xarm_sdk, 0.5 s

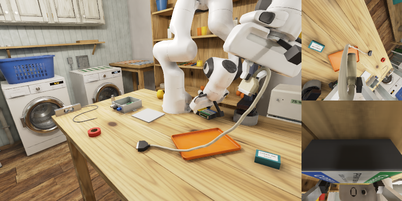R 31 -200 29, -17 -47 -86, 94 -34 0, 80. L 320 61 281, 28 -30 -91, 62 -67 41, 15. Camera 811 155 383, -69 -65 -33, -67 74 -7
right.set_servo_cartesian([31.0, -200.0, 28.8, -179.8, 30.3, 70.2])
right.set_gripper_position(848)
left.set_servo_cartesian([320.2, 60.8, 280.6, 155.7, -0.1, 43.1])
left.set_gripper_position(157)

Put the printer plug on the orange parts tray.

right.set_servo_cartesian([87.9, -191.0, 67.5, -180.9, 28.2, 64.2])
left.set_servo_cartesian([320.2, 60.8, 280.8, 155.7, -0.2, 43.1])
left.set_gripper_position(2)
